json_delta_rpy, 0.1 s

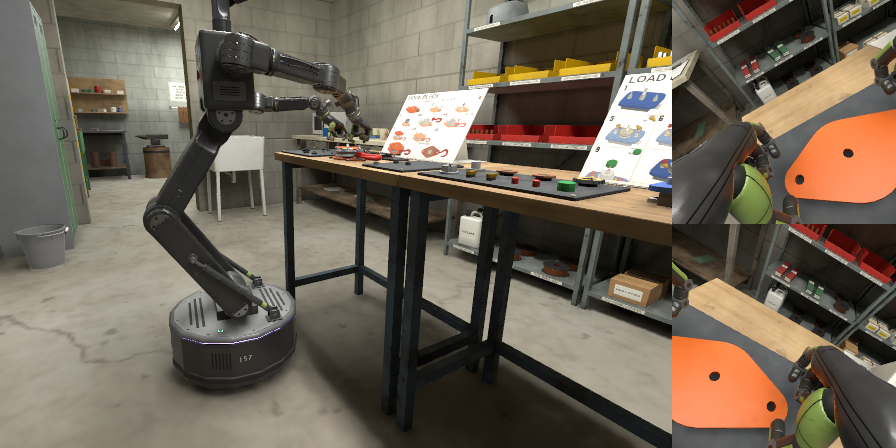R 631 126 907, -4 20 -98, 99 15 -1, 30, tips 16 16 107, 16 78 108, 6 43 74, -10 40 66, -22 39 59. L 603 300 910, 3 -21 -98, -99 -13 0, 31, tips 16 -15 107, 16 -78 108, 6 -43 74, -10 -40 66, -21 -39 60. Base. Camera -160 -1466 996, 38 89 -26, 92 -39 1

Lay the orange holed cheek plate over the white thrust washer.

{}
